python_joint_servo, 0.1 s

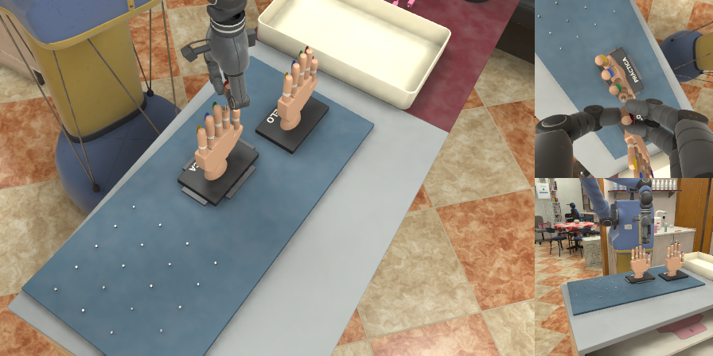R joints 135 18 -119 112 -61 34 20, 659 5 253, 1 0 -100, -96 29 -1, 4, tips 0 -15 158, 15 11 159, -15 12 160. Torso joints 613. Camera 1225 -416 1101, -37 36 -85, 63 78 6
arm.servo_j([2.365, 0.308, -2.077, 1.960, -1.065, 0.594, 0.342])
arm.gripper.move(0.004)
arm.move_thumb(0.000, -0.015, 0.158)
arm.move_index(0.015, 0.011, 0.159)
arm.move_middle(-0.015, 0.012, 0.160)
torso.move(0.613)

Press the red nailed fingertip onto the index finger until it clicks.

arm.servo_j([2.381, 0.318, -2.090, 1.972, -1.053, 0.606, 0.247])
arm.gripper.move(0.000)
arm.move_thumb(0.000, -0.008, 0.154)
arm.move_index(0.015, 0.005, 0.156)
arm.move_middle(-0.015, 0.004, 0.155)
